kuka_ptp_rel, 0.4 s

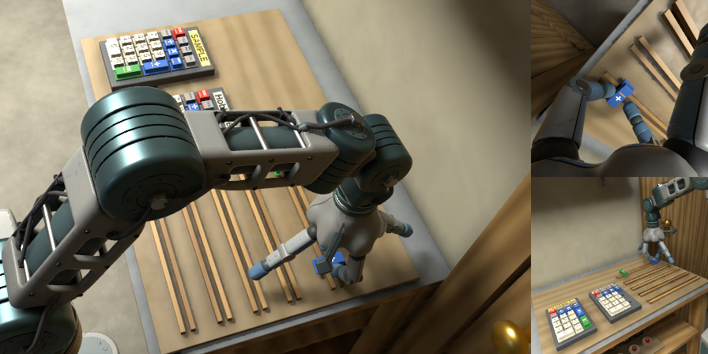R joints 14 -29 29 89 -1 62 -88, 634 77 48, 0 0 -100, -24 97 0, 24, tips 0 -22 157, 124 0 138, 0 21 157, -124 0 138. Torso joints 529. Camera 406 -337 865, 14 56 -82, 99 -10 10

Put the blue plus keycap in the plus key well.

PTP_REL {A1 0.01, A2 -0.04, A3 0.55, A4 0.29, A5 0.01, A6 -0.84, A7 0.01}
GRIP(15.5)
SET_thumb({thumb_x 0.0, thumb_y 2.9, thumb_z 0.1})
SET_middle({middle_x 0.0, middle_y -1.2, middle_z 0.1})
